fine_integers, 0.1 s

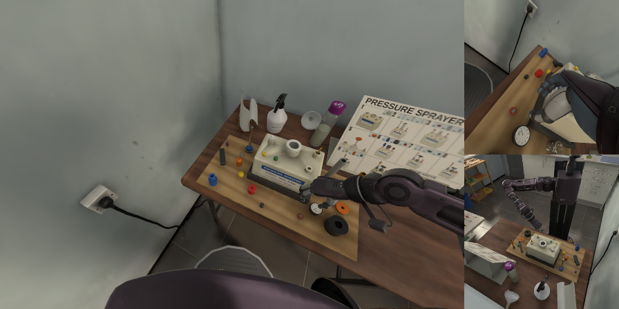R 323 -212 136, -3 2 -100, 39 92 1, 37, tips 13 15 105, 19 65 105, 5 65 105, -8 34 55, -18 33 50. Base. Camera 123 6 607, 59 8 -80, 12 -99 0
32348,-21158,13596,-6152,-30459,-221,3744,1264,1506,10463,1940,6486,10548,508,6533,10543,-815,3351,5500,-1792,3282,4951,0,0,0

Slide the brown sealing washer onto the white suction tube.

31131,-20951,8479,-6083,-30810,22,3535,1264,1506,10363,1941,6406,10544,511,6352,10544,-895,3353,5547,-1792,3282,5051,-1,-1,-1
